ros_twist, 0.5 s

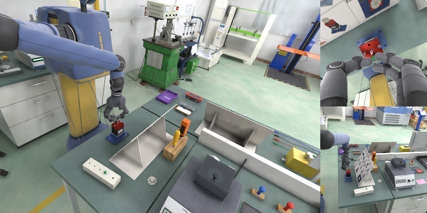R 615 -228 134, -1 -2 -100, -47 -88 2, 2, tips 0 -14 159, 15 12 161, -15 8 159. Base. Camera 1223 -786 826, -40 72 -57, 80 57 15

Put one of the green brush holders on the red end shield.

twist: {linear: {x: 0.001, y: -0.001, z: -0.009}, angular: {x: 0.00, y: 0.00, z: 0.00}}
gripper: {position: 0.000}
thumb: {thumb_x: 0.000, thumb_y: 0.000, thumb_z: 0.000}
index: {index_x: 0.000, index_y: 0.000, index_z: 0.000}
middle: {middle_x: 0.000, middle_y: 0.000, middle_z: 0.000}
cmd_vel: {linear: {x: 0.000, y: 0.000}, angular: {z: 0.000}}
